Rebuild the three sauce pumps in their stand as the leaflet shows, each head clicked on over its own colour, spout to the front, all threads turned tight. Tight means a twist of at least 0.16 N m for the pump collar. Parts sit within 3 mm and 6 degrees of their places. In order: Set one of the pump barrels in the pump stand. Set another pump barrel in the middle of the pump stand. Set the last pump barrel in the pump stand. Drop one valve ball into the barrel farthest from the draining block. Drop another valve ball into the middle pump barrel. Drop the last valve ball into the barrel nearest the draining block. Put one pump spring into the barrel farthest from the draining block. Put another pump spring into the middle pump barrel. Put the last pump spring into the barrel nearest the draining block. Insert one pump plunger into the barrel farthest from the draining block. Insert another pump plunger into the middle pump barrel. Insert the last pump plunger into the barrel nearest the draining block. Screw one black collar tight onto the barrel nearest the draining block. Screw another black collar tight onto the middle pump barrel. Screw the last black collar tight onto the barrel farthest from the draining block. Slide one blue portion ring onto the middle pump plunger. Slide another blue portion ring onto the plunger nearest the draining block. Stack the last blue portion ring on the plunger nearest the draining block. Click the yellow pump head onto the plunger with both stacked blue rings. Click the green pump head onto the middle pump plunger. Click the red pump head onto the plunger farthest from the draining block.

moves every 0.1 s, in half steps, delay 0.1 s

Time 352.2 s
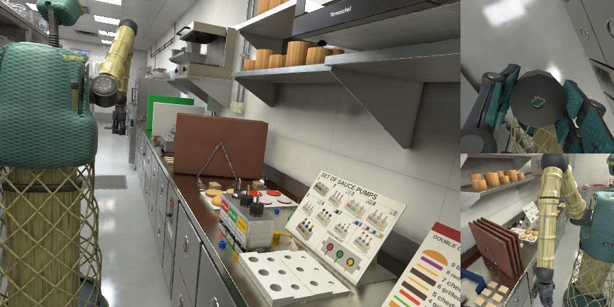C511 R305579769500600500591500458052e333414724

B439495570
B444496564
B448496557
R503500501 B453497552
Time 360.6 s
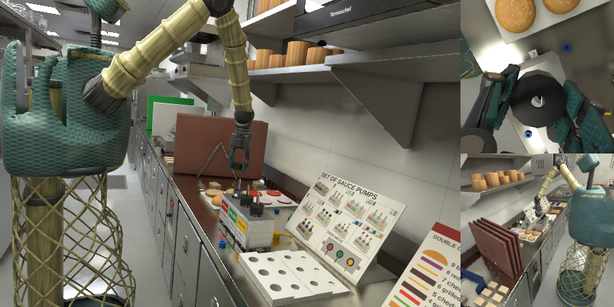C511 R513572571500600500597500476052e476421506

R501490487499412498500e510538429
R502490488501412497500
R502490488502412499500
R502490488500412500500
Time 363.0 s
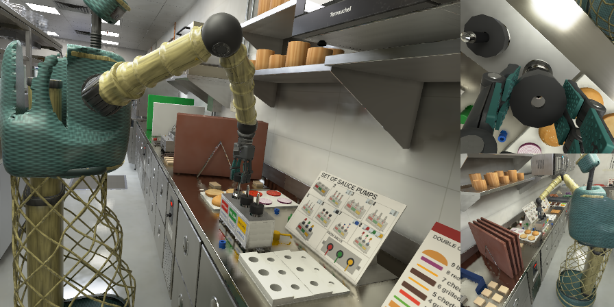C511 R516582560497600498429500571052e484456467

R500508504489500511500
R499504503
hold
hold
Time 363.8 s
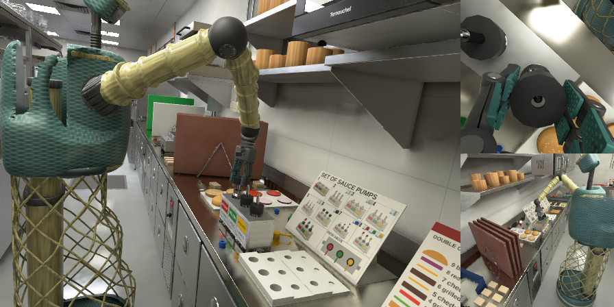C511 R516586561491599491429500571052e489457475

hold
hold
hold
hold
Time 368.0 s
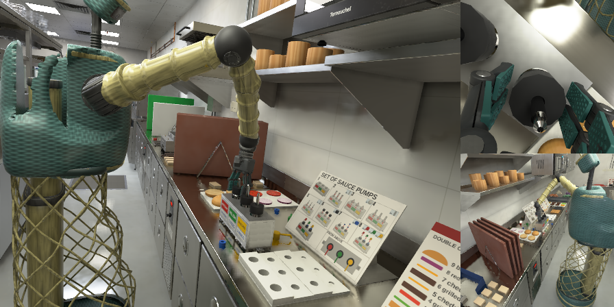C511 R516597561491599491429500571066e493461479

R497490499511500489500
R497480499518500482500
R495482498514500488500
hold
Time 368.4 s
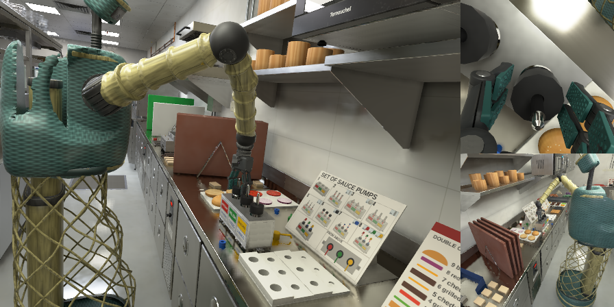C511 R516594560499600499429500571066e489460474

hold
hold
hold
hold
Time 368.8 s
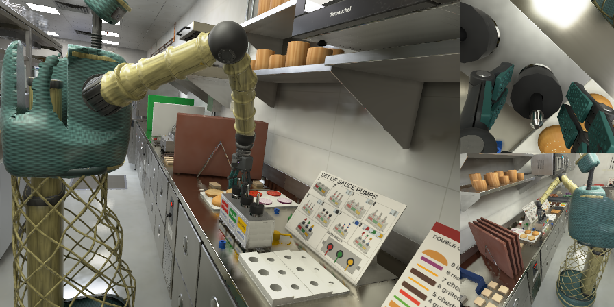C511 R516594561499600500429499571066e489460472

R497498499
hold
hold
R500500500499500498474
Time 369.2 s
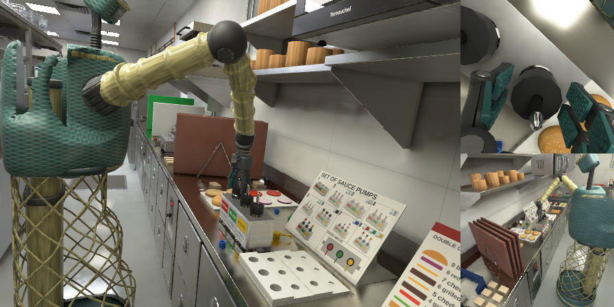C511 R515594560499600500429499571066e488460471

R500502500499506498500
R500504500500542500500e502498506
R499504503499580503500e504496509
R500506500499598503500
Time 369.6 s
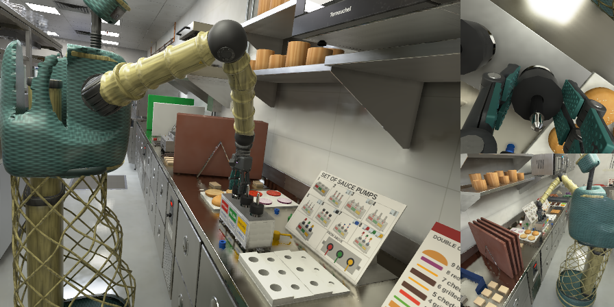C511 R516594560500600500446500584053e488459472

R500506500501600502500e500486517
R500506500499602503500e500486517
R500506500499606503500e501486519
R500506500499606503500
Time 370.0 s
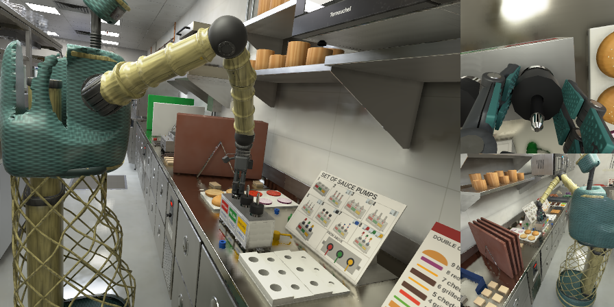C511 R516594560500600500519500598052e489456475

R500506500499606503500e502480525
R500506500499606503500e502482525
R500506500499606503500e502476532
R500506500497606503500e503476535
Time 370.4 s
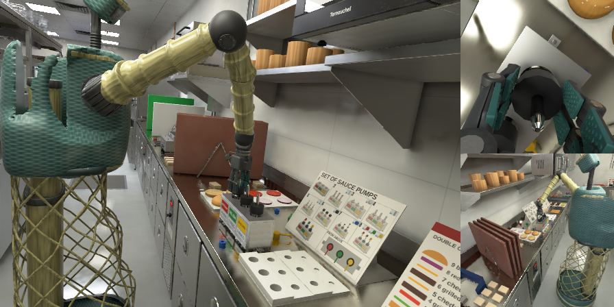C511 R516594560500600501583499555052e488451480

R498506501497606503500
R498506501498606505500e501476540
R498506501498608505500e501478540
R497506499500606504500
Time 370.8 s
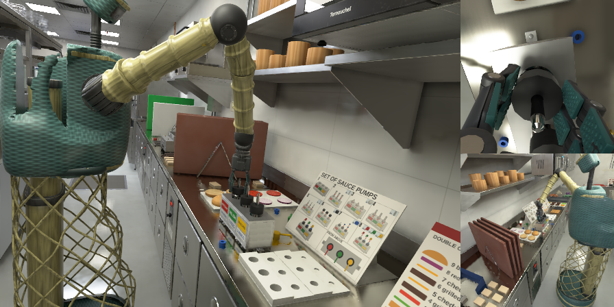C511 R516594560501600500598499480053e488445488

R497506499499610503500e498468555
R497506499499612503500
R498506501500612504500
R498506501500612504500e494470571
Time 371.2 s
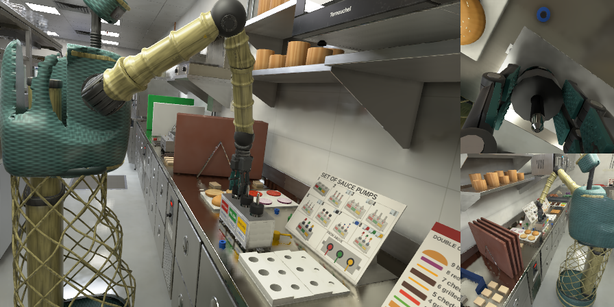C511 R516594560501600501552500414052e487437500

R497506499500612504500
R497506499499612503500e491476575
R497506499499612503500
R497506499499612503500
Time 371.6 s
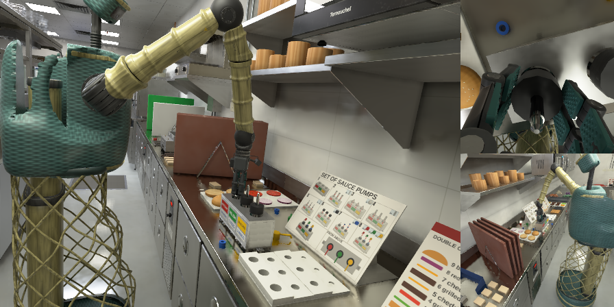C511 R516594560500600500472501404052e484430516

R497506499499612503500
R498506501499612503500e490490571
R499506498497612503500
R499506498497612503500e493496563
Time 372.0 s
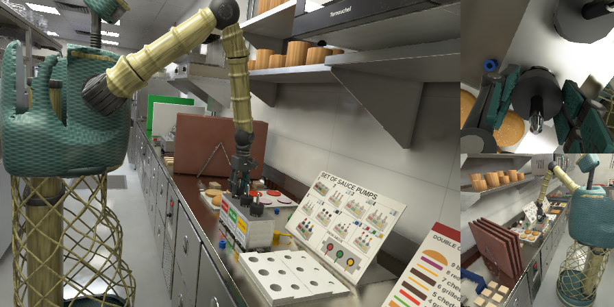C511 R516595560501600501410501457052e481425532

R499506498497612503500
R499506498497612503500
R501506497499614503500e491504553
R501506497499612503500
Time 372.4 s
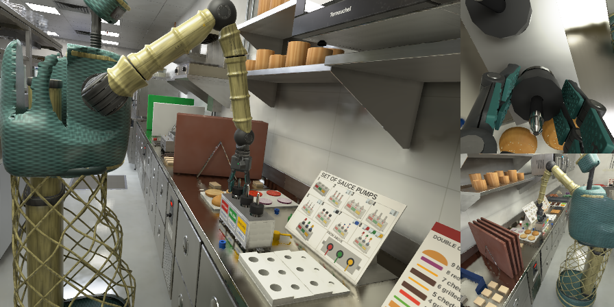C511 R515595560500600501408500538052e479424545

R501506497499612503500
R501506497499606503500
R500506496498594501500
R502506495498576501513e490510560
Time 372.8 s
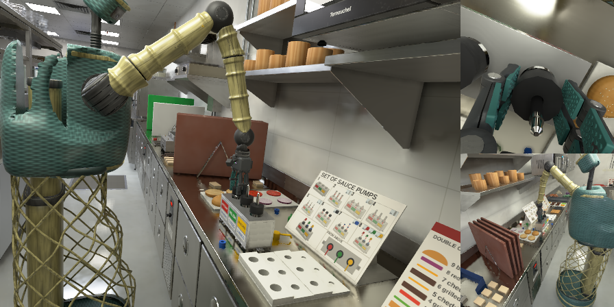C511 R515595561500600501463499593052e476424556

R502506495498544501500
hold
hold
R498500501500490500500
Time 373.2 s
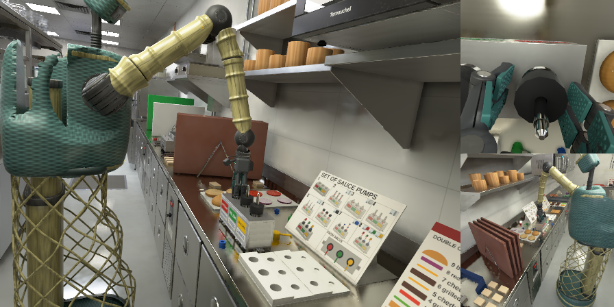C511 R516596560500600500489500599066e475425563

R497500503500450500500
R499500503500412500500
R500500500500394500500
R500498500500392500500
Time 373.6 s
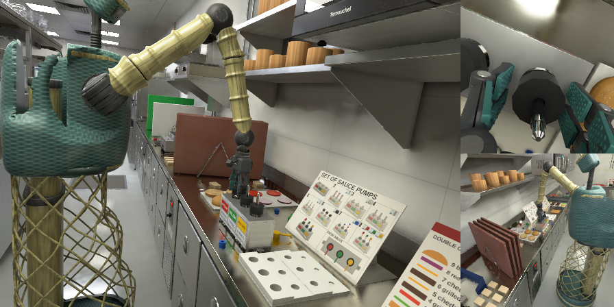C511 R515596560500600500447500585066e476425559

R500498500502394499500
R499498503502394499500e514500443
R499500503500394500500
R500500500500394500500
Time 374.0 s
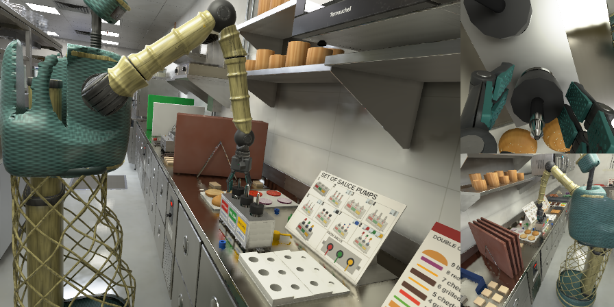C511 R515595560500600500402500519066e479424549

R498500501500392500500e512506444
R498500501500396500500
R498498501502394499500
R501498502502394499500
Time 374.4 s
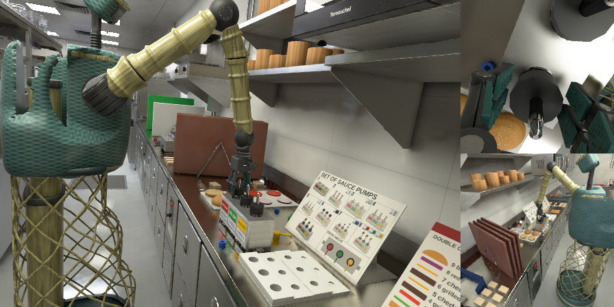C511 R515596560500600500419500442066e481425538

R499500503502394499500
R498500501500394500500e516518427
R498498501500394500500
R500500500502394499500
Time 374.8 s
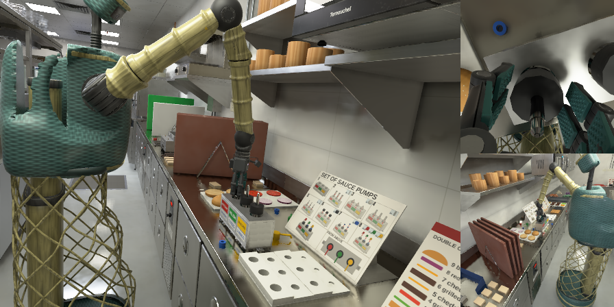C511 R515595560500600500486500401066e484428524

R500500500502394499500e513532419
R499500503501392497500
R499498503501392497500e510536423
R499498503502394499500
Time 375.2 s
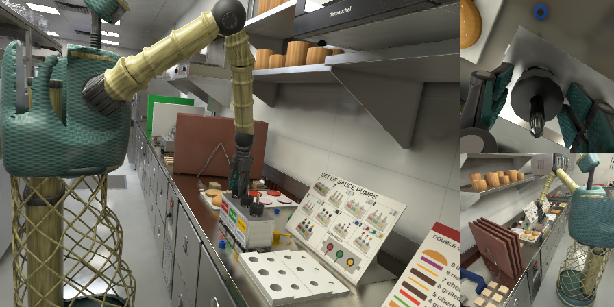C511 R516596560500600500563500422066e486434507

R500500500502394499500
R499500498499394498500e506536446
R498500501499394498500
R499500503502392499500e505536453
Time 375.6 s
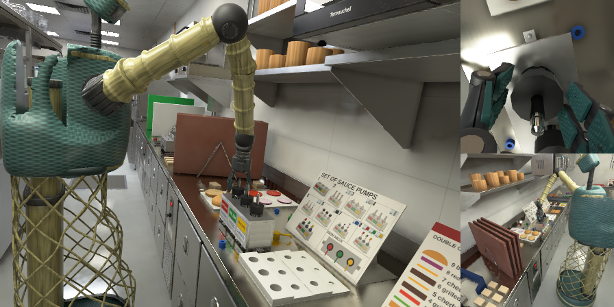C511 R516595560500600500600500492066e488443492

R499500503502394499500e504536455
R500500500501398497500
R500500500501398497500e501526470
R498498501500398500500
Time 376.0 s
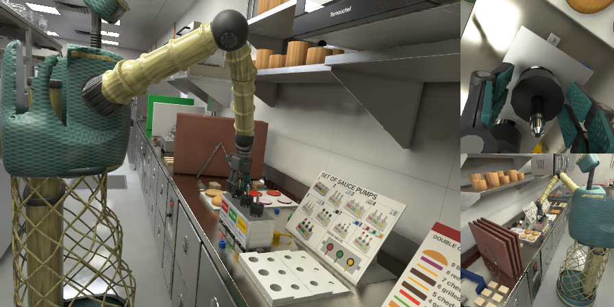C511 R516596560500600500575500566066e489450483

R498498501500400500500e500524474
R498498501502398499500
R498500501501398497500e501524476
R500500500501396497500
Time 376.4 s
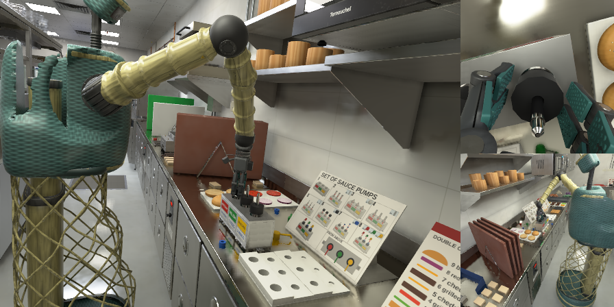C511 R516595560499600500508500600066e489455478

R501500502502398499500
R499500503500398500500e500518485
R499498503501398497500
R498498501501396497500e500516483
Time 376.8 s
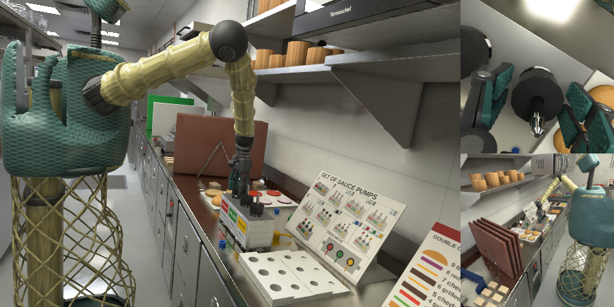C511 R516596560500600500436500577066e489459474

R500500500500420500500
R498500501500464500500
hold
hold
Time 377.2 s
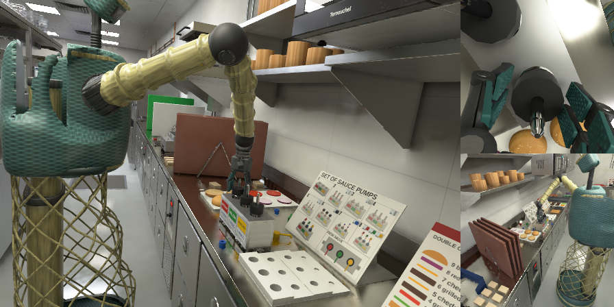C511 R516596560500600500408500540066e489461472

hold
R500500500
hold
R502502504
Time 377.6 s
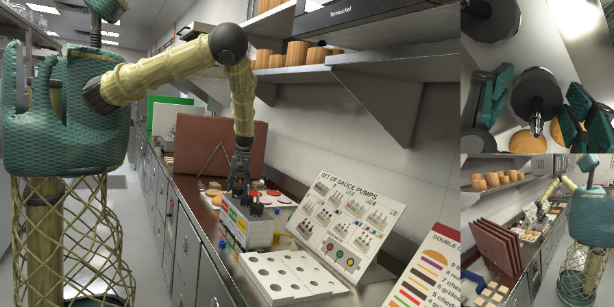C511 R516596560500600500409500541066e489461472

R502502504
hold
hold
R498496501500494500500
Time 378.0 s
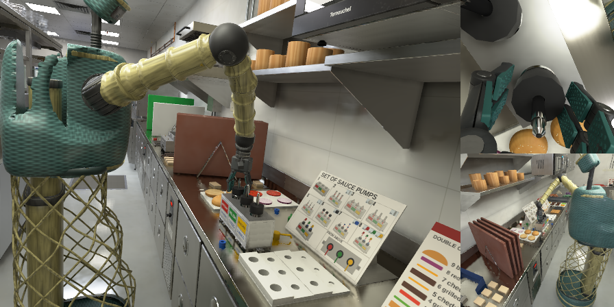C511 R516596560500600500409500541066e490461472

R498494501500488500474
hold
hold
hold
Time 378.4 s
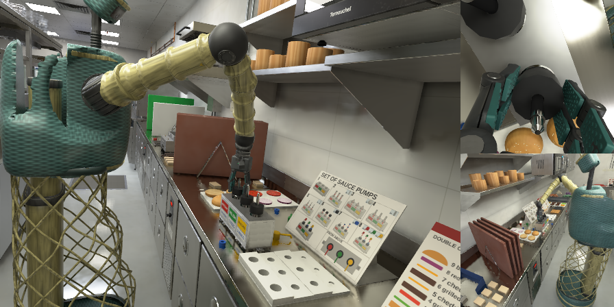C511 R516595560500600500407500536052e489461472

R500500500500506500500
R500500500500542500500e499496503
R500500500498582501500e500494506
R500500500499600503500
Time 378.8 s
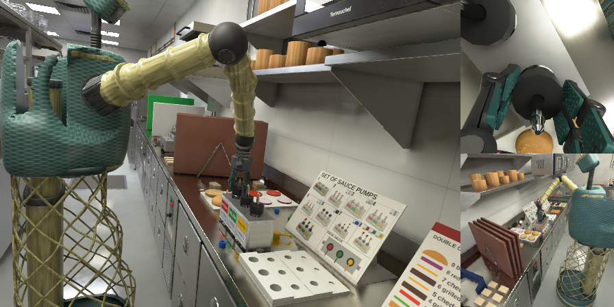C511 R516595560500600500417500555052e489461472

R498500501499600503500
R498500501499600503500e500484515
R498500501499600503500
R498500501499600503500e500484517
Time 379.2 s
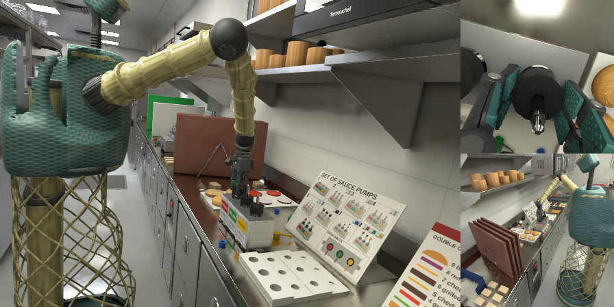C511 R516595560500600500478500598052e489457475

R498500501498602501500e500482517
R497500503498604501500
R499500503499604503500e500478526
R498500505499602503500
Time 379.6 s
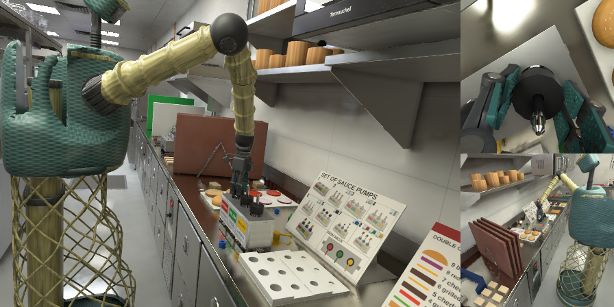C511 R516595560500600500552499585052e489453479

R498500505499606503500e501476534
R498500505499606503500
R500500504500608504500e499472541
R500500506498606505500e500474543
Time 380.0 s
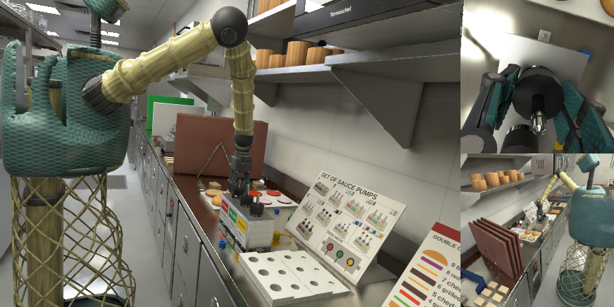C511 R516595560501600501597499522052e488447486

R500500506498608505500e501476545
R500500506500608504500
R500500506502606504500e495472552
R502502504502606504500e495474552
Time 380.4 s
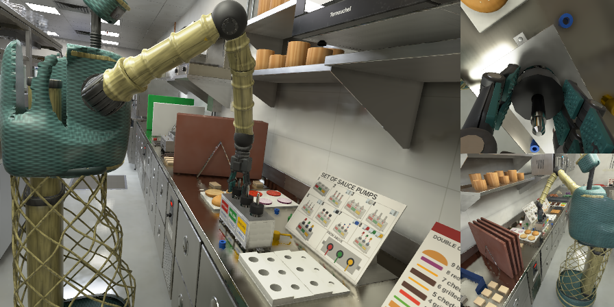C511 R515596560501600500583499445052e488439498

R502502504502608504500e493474557
R503502503501608502500e492474561
R503502503501606502500
R503502501501606502500
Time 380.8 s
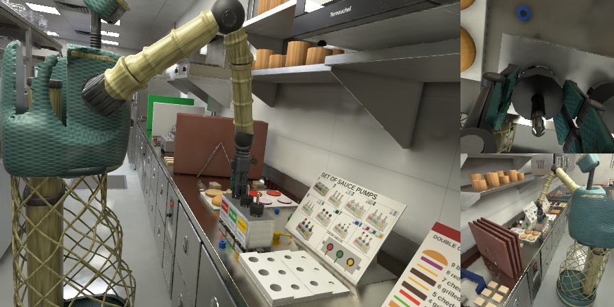C511 R515596560500600500518500402052e486432512

R503502501500608500500
R503502501500606500500e488482572
R504502500498606501500
R504502498498608501500
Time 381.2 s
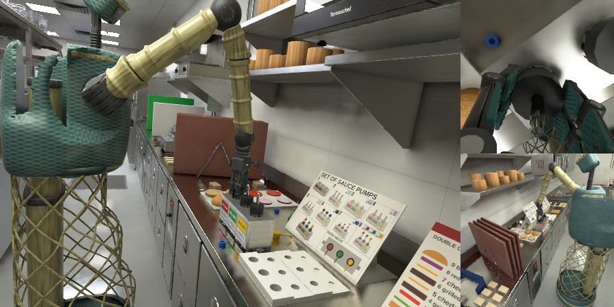C511 R515596561500600501442500419052e483427527

R504502498498608501500e488492561
R503502497498606501500
R503502497496606502500
R503502497497608503500
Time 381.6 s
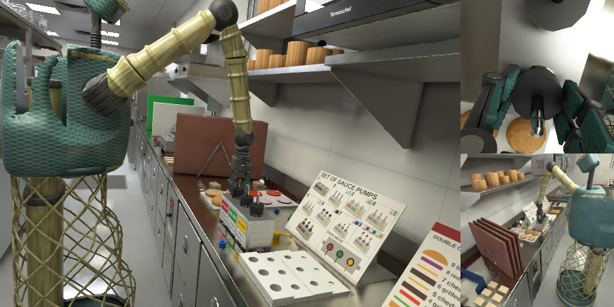C511 R515596561500600501401501487052e480425540

R503502497499608503500e493502546
R502502495499606503500
R502502495499606503500
R502502495499600503500
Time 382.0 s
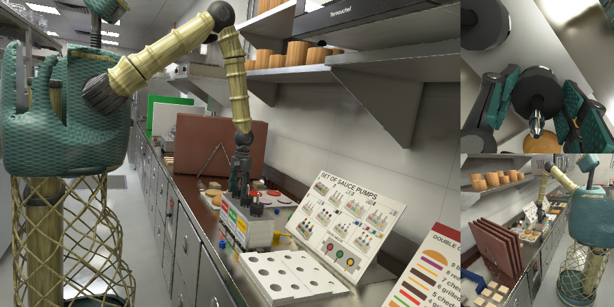C511 R516596561501600500422500563052e478425552

R500502494499586503500
R500502494499560503514e491506542
R500502494501528502500
R500502496
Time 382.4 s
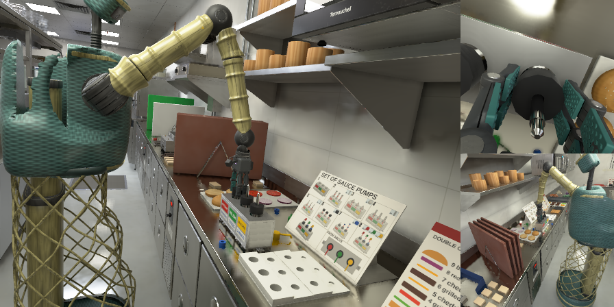C511 R516596561500600500466500594059e475425562

hold
R499500503498474501500
R498500505500430500500
R500500504500402500500
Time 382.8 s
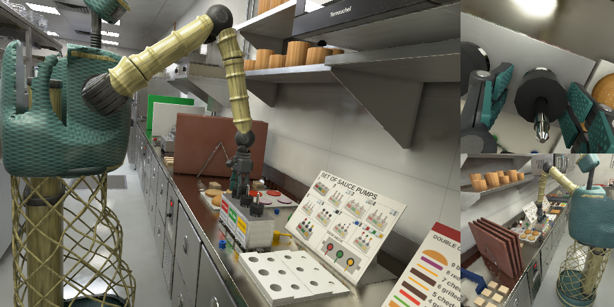C511 R516596560499600500454500589066e476426561

R500500500500394500500
R500498500502390499500
R498498501502392499500
R498498501502394499500e511500448
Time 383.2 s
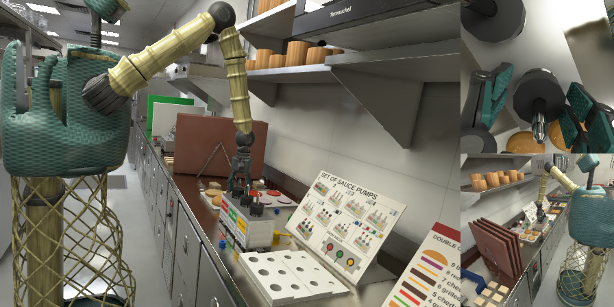C511 R516596560500600500404500527066e478425552

R498500501500392500500e512504445
R500500500500392500500
R500500500502392499500
R499498503502392499500
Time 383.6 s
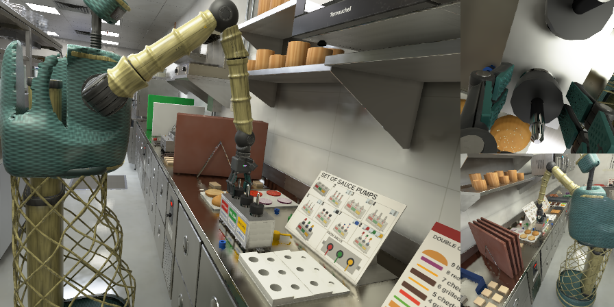C511 R516596560500600500414500448066e481426541

R499498503500392500500e513510441
R499500503500392500500
R498500501502392499500e515518429
R498500501502392499500e514522423
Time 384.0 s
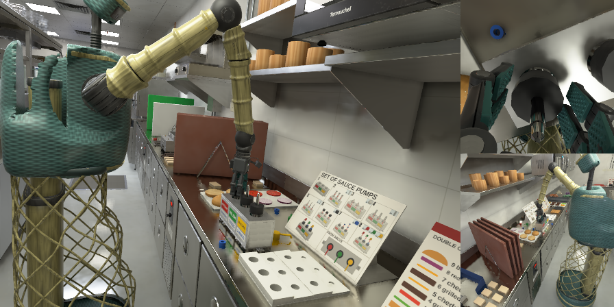C511 R516596560499600500480500402066e483428528

R500498500501392497500
R500498500501392497500e513530419
R499498503502392499500
R498500501500394500500
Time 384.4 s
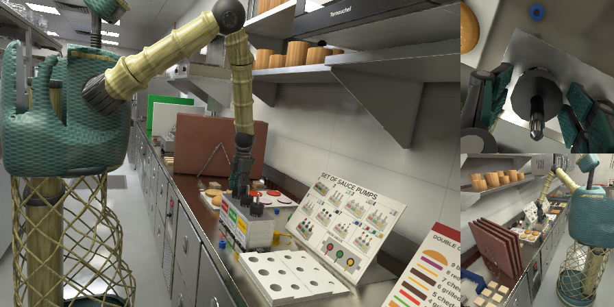C511 R516596560500600500559500419066e486433511

R498500501502394499500e509538432
R499500503502392499500e508542430
R498500501501392497500
R500500500501394497500e503536449
